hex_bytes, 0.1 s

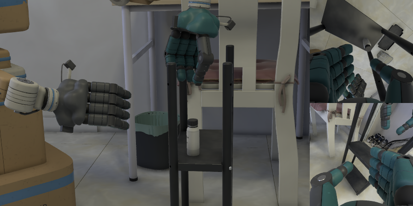R -121 380 1366, 82 32 47, 56 -34 -75, 43, tips 0 -36 180, 43 33 183, 14 33 183, -14 33 183, -43 33 183. L 93 288 1391, -13 98 -12, 39 -6 -92, 43, tips 0 37 179, 43 -32 183, 14 -32 183, -14 -32 183, -43 -32 183. Camera 862, -1 25 97, 100 3 0

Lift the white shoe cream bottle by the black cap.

7F57E882B7808648BDB598008008008008008008008008008008008008008008007FF80980B800800800B9D8008228138007DB8098007DB8098007DB8098007DB809
